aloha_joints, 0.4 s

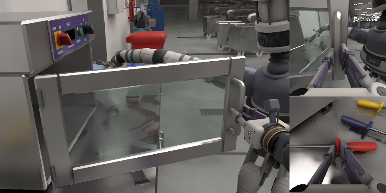R joints 141 58 -72 35 97 -74 93, 376 -775 37, 77 -12 -63, -17 -98 -3, 11. L joints 107 42 101 85 -6 -79 98, 377 41 168, -50 -86 -1, -86 50 0, 15. Torso joints 383. Camera 997 373 465, -61 -71 -35, -76 65 -2
[1.871, 0.741, 1.761, 1.475, -0.109, -1.379, 1.707, 0.12, 2.463, 1.010, -1.253, 0.607, 1.690, -1.294, 1.616, 0.10, 0.383]

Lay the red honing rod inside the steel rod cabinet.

[1.869, 0.745, 1.761, 1.480, -0.109, -1.373, 1.707, 0.00, 2.583, 0.990, -1.358, 0.600, 1.651, -1.339, 1.664, 0.00, 0.383]
